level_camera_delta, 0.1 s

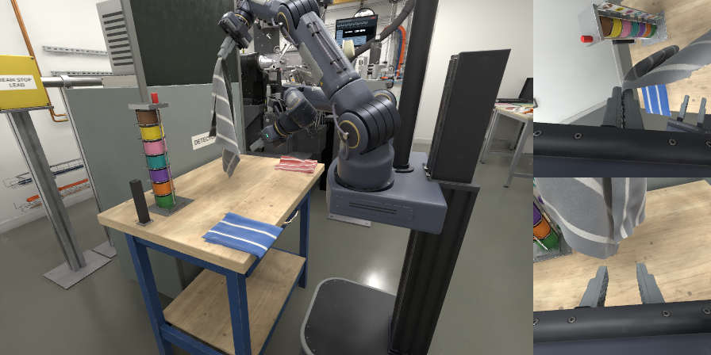R -41 224 874, -66 57 49, 59 -1 80, 35. L -146 -83 924, -48 77 -43, 57 64 51, 2. Base. Camera 1247, -1 37 93, 100 3 0

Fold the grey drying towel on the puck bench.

R501500500500499500500 L501500500500500500499 B500500500
